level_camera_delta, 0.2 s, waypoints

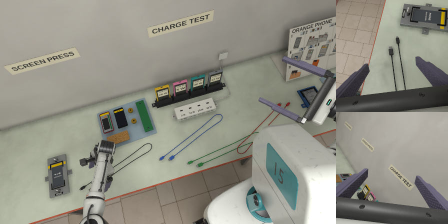R 278 638 406, -80 7 59, 51 -42 75, 128. L -413 1133 220, -39 88 -27, -57 0 82, 126. Base. Camera 1215, -7 90 44, 100 7 0

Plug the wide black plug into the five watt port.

R499500500 L496509496501500500466 B500500500
